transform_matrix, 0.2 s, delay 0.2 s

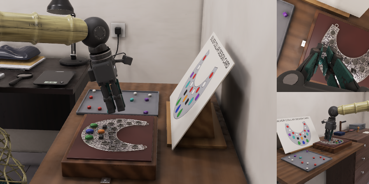R 820 -285 945, 24 6 -97, 21 -98 -1, 12. Base. Camera 1123 -1292 1380, -21 91 -35, 97 23 1
matrix: 0.948 0.210 0.241 0.820 0.202 -0.978 0.059 -0.285 0.248 -0.007 -0.969 0.945; gripper: 0.012
base: 0.000 0.000 0.000

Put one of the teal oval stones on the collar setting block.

matrix: 0.956 0.165 0.244 0.830 0.161 -0.986 0.037 -0.311 0.247 0.004 -0.969 0.928; gripper: 0.008
